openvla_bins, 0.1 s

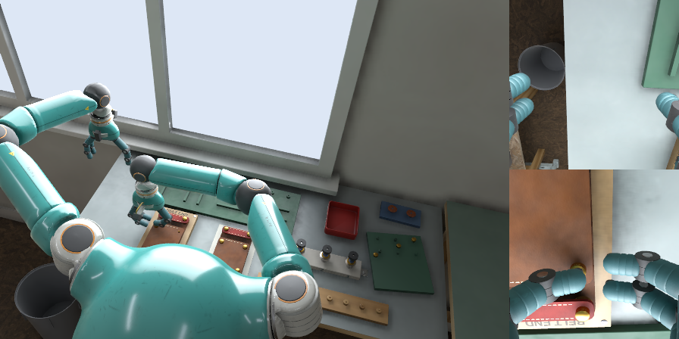R -306 162 1383, -7 70 71, -97 -21 11, 12, tips 0 -15 129, 12 15 131, -12 14 130. L -450 -39 1440, -8 69 72, 97 23 -12, 106, tips 0 62 145, 12 -61 147, -12 -61 147. Base. Camera 1158, 7 -70 -71

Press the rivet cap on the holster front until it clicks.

128 129 129 128 128 128 27 128 128 128 128 128 128 128 128 128 128 128 128 128 128 128 215 128 128 128 128 128 128 128 128 128 128 128 128
